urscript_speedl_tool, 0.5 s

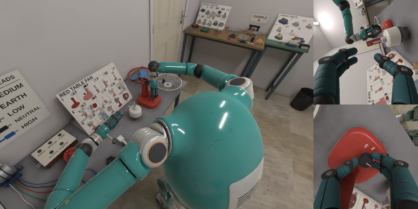R -9 721 803, -1 100 -1, 28 -1 -96, 26, tips 0 -24 146, 12 19 147, -12 20 147. L -190 619 506, 52 0 85, -30 94 18, 36, tips 0 27 145, 12 -26 146, -12 -26 147. Base. Camera 796, 2 71 70, 100 -2 0

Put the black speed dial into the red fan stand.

speedl(in_tool([0.001, -0.005, 0.000, 0.00, 0.00, 0.00]), a=5) # right
rq_move(242) # right
set_thumb([0.000, 0.055, -0.023]) # right
set_index([0.000, -0.037, -0.015]) # right
set_middle([0.000, -0.041, -0.016]) # right
speedl(in_tool([0.000, 0.000, 0.000, 0.00, 0.00, 0.00]), a=5) # left
rq_move(182) # left
set_thumb([0.000, 0.000, 0.000]) # left
set_index([0.000, 0.000, 0.000]) # left
set_middle([0.000, 0.000, 0.000]) # left
set_base([0.000, 0.000, 0.000])
